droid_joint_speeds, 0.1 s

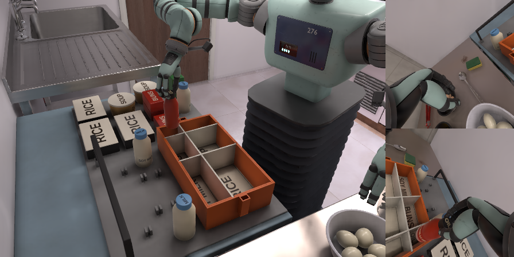R joints 79 66 -62 120 87 -86 86, 498 -146 226, 0 0 -100, 97 26 0, 21, tips 13 21 104, 19 54 105, 3 53 105. L joints 85 109 -79 121 94 -60 62, 459 403 250, 0 0 -100, -100 -9 0, 19, tips 13 -23 105, 18 -55 105, 3 -56 105. Torso joints 251. Base. Camera 937 476 649, -52 -62 -59, -77 64 0

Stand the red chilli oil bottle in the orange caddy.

[-0.02, -0.02, -0.01, -0.01, -0.05, 0.02, 0.00, 0.93, 0.000, 0.000, 0.000, 0.000, 0.000, 0.000, 0.000, 0.000, 0.000, 0.00, 0.00, 0.00, 0.00, 0.00, 0.00, 0.00, 0.76, 0.000, 0.000, 0.000, 0.000, 0.000, 0.000, 0.000, 0.000, 0.000, 0.000, 0.000, 0.000, 0.00]
